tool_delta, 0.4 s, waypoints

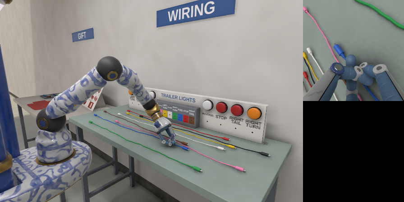R 108 410 832, 50 74 -45, -54 67 50, 22, tips 0 26 109, -13 11 133, 9 -10 128. Base. Camera 426, 0 22 98, 100 1 0

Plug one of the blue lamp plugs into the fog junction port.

R487479483500502502506t500499501i491490489m508503495
